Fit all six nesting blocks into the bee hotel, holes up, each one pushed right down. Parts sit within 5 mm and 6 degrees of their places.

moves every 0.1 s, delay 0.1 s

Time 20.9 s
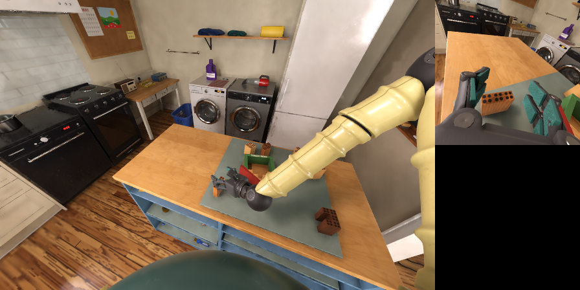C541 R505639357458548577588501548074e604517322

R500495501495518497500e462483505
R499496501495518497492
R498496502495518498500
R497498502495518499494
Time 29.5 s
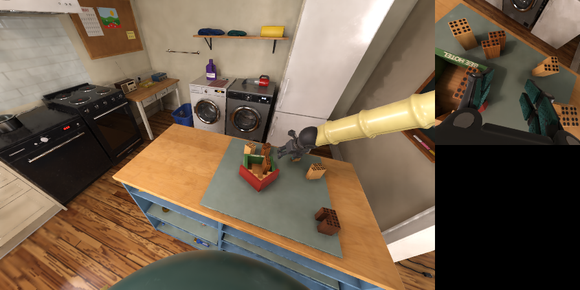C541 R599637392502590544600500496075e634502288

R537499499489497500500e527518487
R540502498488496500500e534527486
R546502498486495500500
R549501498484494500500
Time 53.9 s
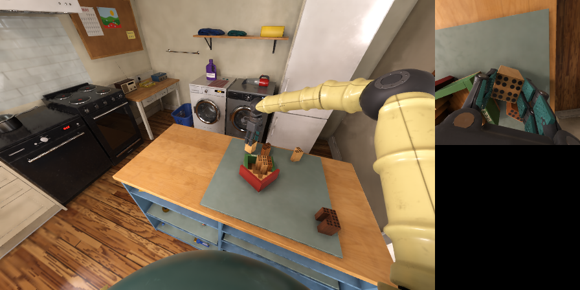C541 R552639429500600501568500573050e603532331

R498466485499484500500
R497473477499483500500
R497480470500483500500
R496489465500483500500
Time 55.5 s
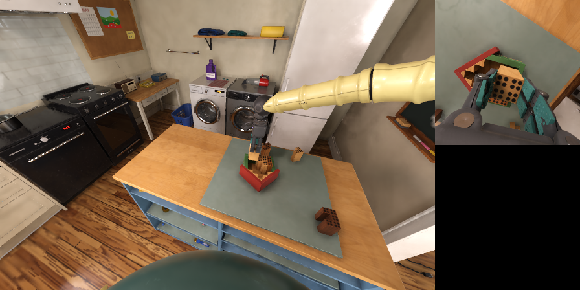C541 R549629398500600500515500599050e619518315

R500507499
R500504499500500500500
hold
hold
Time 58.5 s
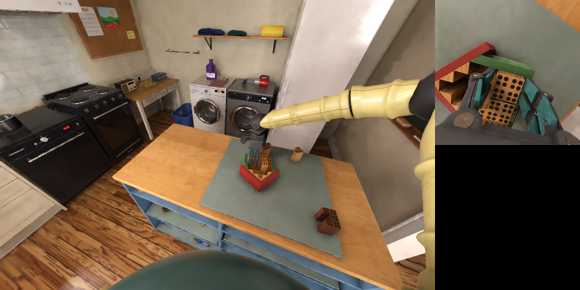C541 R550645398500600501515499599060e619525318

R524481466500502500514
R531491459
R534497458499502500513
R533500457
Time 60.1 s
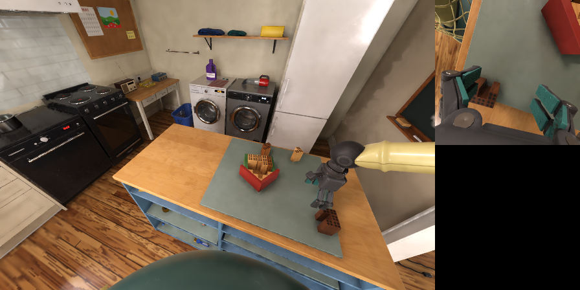C541 R606639326499600501526499597102e670523241

R516521480499501499500
R507515491
R501505497
hold
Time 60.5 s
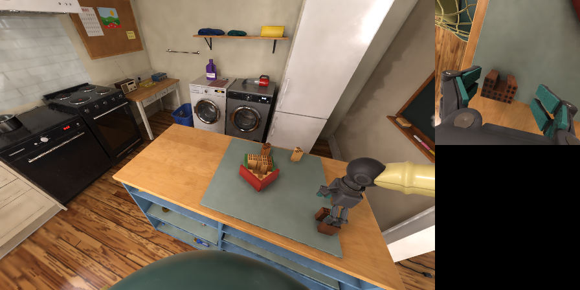C541 R610645320500600501527499596102e673528236

hold
R499510495500501500497
R498519491500502499500
R499520493
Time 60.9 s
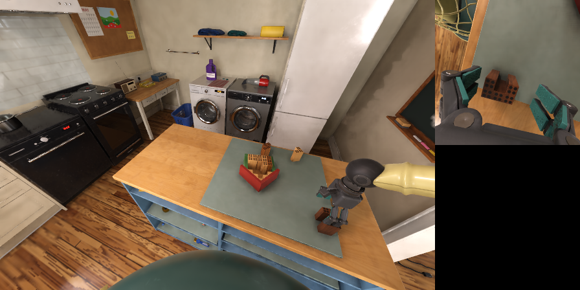C541 R610649318501600501528499596102e673529237

R499515498500501500500
R499508500
hold
hold
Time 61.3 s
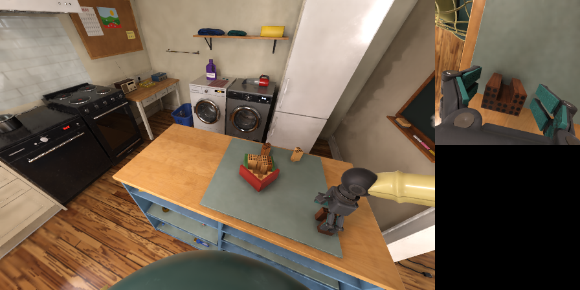C541 R610653318501600500529499596099e673530239

R499500500500500500460
R499500500500500500460
R500499500500500500460
R500500500500500500490
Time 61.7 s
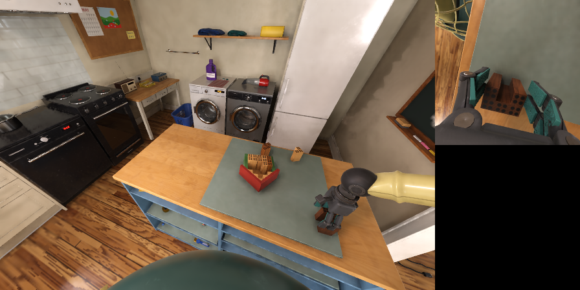C541 R610653318501600500529500596076e673530239

R499500500500500500490
R499499500500500500490
hold
hold
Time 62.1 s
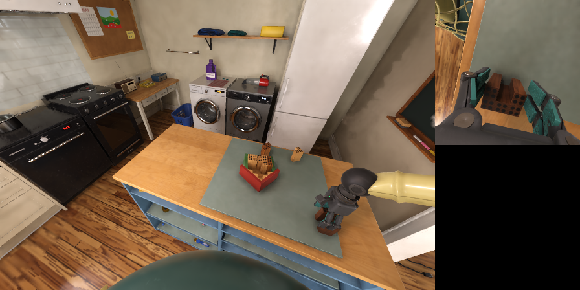C541 R610653318500600500529500596076e674530239

hold
hold
R499486500500498500500
R499473501500495500500
R497466502500489499500
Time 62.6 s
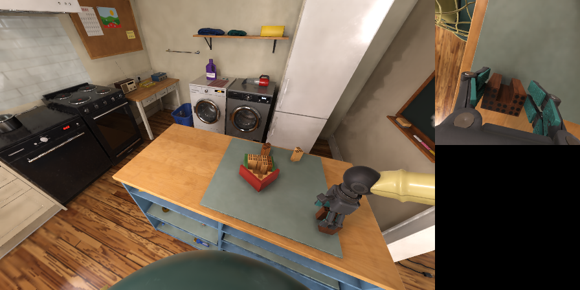C541 R610647318500600501526499597076e673528236

R493465505500484499500
R488467512500481500500
R484472517499481500500
R480478520499481500500
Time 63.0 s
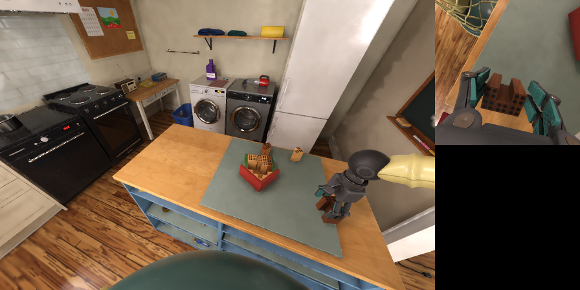C541 R605633322500600500499500600076e670522237

R477484523500482500500
R475488525501482500500
R474491526501481500500
R474494526500481500500
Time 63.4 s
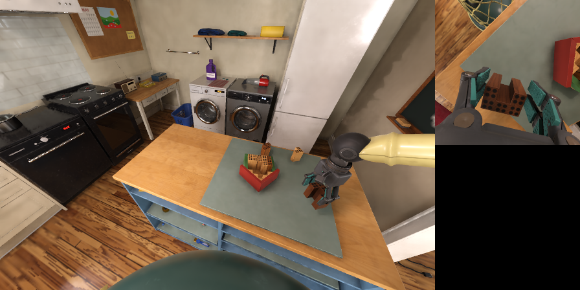C541 R593627334501600500467500594076e663515251

R474497526500482500500
R474498527501482501500
R474499526501481501500
R475500526500481500500
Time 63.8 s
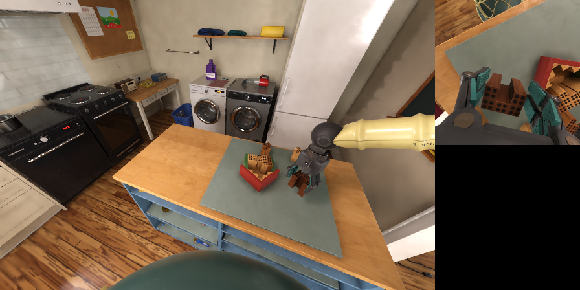C541 R581627346500600500441500581076e656513267

R474500527500481500500
R473500527501481500500
R474499526501482500500
R475499525501482500500
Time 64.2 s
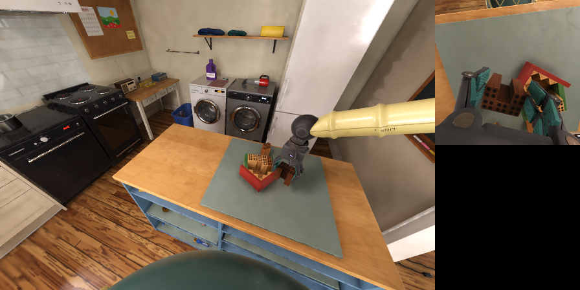C541 R571627356501600500423501564076e648513282

R475500526501482500500
R474500527501481500500
R473500527500481500500
R474500526500482501500
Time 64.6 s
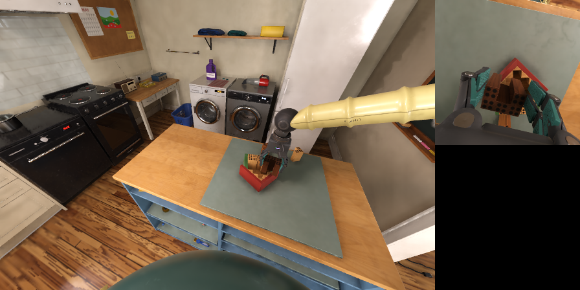C541 R560627368501600500408501539076e640516295

R475501525501482501500
R480503520501485500500
R485505515501489500500
R492503508501494500500
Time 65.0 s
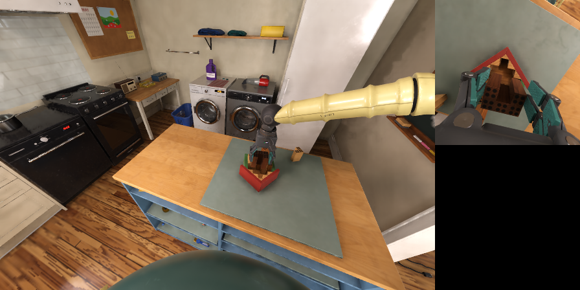C541 R551628377500600500401500517076e633520305

hold
hold
hold
R499501500
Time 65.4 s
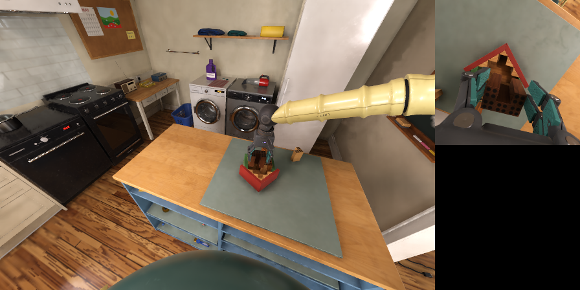C541 R550629377500600500401500515076e633521305

R500503500500499500500
R500506500
R500506499
R500504499
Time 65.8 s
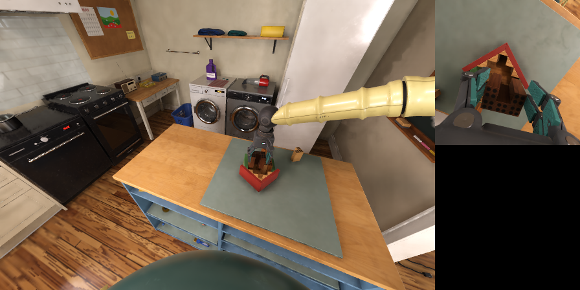C541 R550631377500600500401500515076e633522306

hold
hold
hold
R501504502501501500500
R502508504
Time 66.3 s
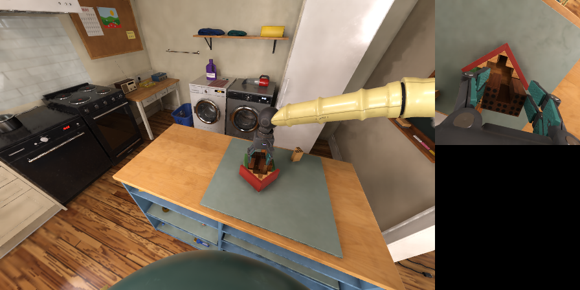C541 R550632377500600500401500515076e633522306

R502510503
R500511501
R499516500
R499520500
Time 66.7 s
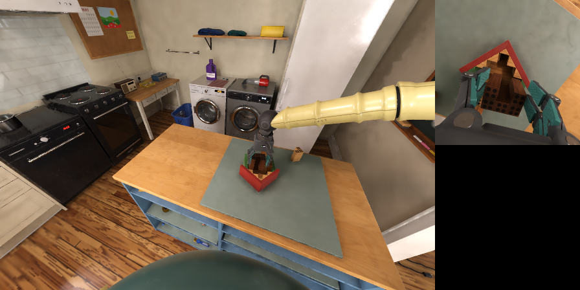C541 R551637378500600501401500515076e633525308

R499523500
R499523500
R499519500e495506508
R499514500
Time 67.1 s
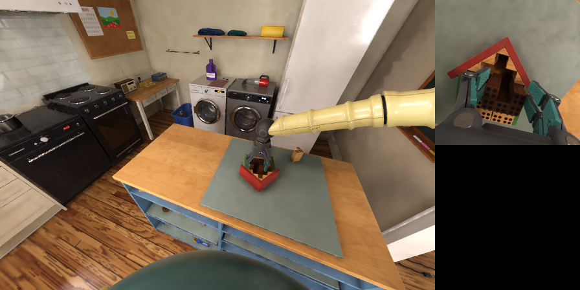C541 R551647378500600501401500515076e631529312

R499509500
R500506500
hold
hold
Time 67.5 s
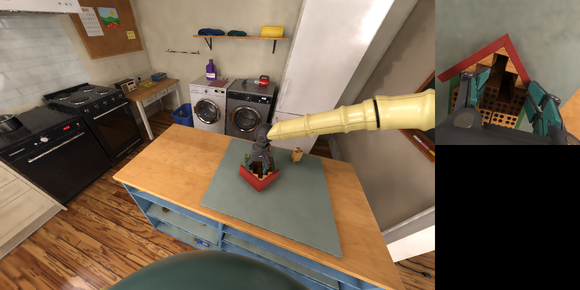C541 R551651379500600501401500515076e631531313

R500501500
R500500500500500500510
hold
hold
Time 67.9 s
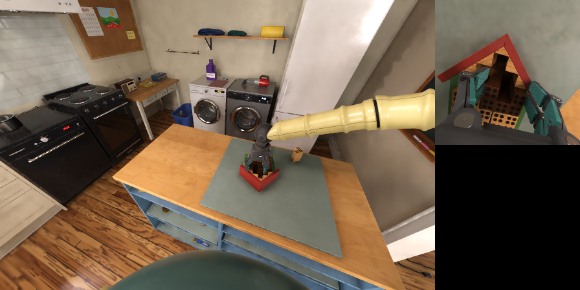C541 R551651378500600501401500515086e631531313

hold
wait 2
R500483500
R501469500500502500500
R505471503500509500500
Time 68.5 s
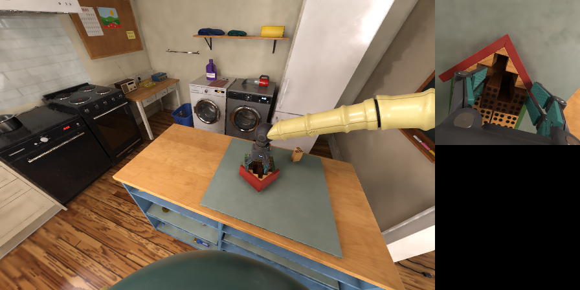C541 R551646378500600501401500516086e632527310

R510483507499515500497
R515491510499518500500
R517495511500519500495
R517496510500518500500
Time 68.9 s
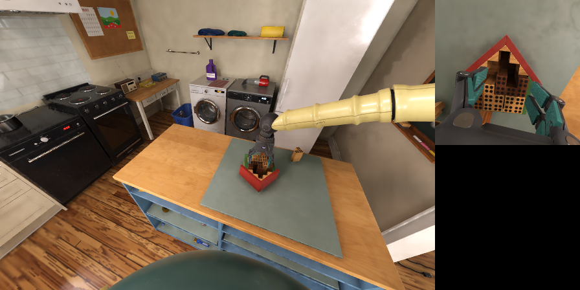C541 R557639382500600501409500541080e633524307

R518497511500518500497
R518499512500519500500
R518500512500519500496
R518500511500518500500
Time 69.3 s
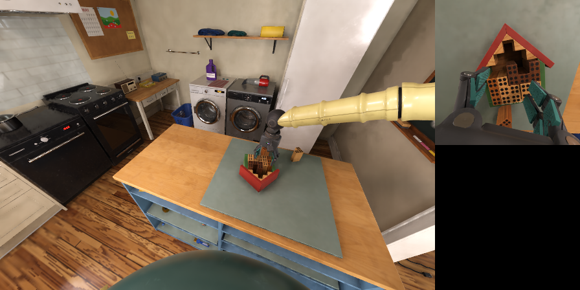C541 R564638387500600501422500563075e634524306

R518500510500518499495e498496499
R518500511500518499500e498496499
R517499512500518500495e500499499
R518500512500519500500e500499499
